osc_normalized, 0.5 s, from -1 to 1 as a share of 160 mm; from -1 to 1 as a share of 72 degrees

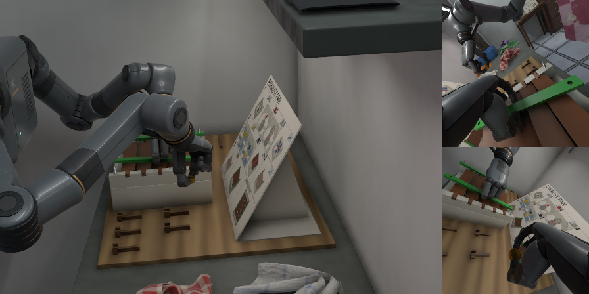R 503 -160 150, 0 0 -100, 52 85 0, 10, tips 17 28 107, 25 63 109, 6 45 63, -14 43 57. L 429 69 113, 0 -4 -100, -5 100 -4, 7, tips 17 -29 107, 25 -60 109, 6 -45 63, -13 -42 57. Base. Camera 496 -1497 741, 5 93 -36, 100 -8 -5

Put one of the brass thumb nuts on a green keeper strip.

[0.000, 0.000, 0.000, 0.000, 0.000, 0.000, 1.00, 0.000, 0.000, 0.000, 0.000, 0.000, 0.000, 0.000, 0.000, 0.000, 0.000, 0.000, 0.000, 0.001, -0.044, 0.147, -0.001, 0.000, 0.014, 1.00, 0.000, 0.000, 0.000, 0.000, 0.000, 0.000, 0.000, 0.000, 0.000, -0.001, -0.011, -0.010, 0.000, 0.000, 0.000]
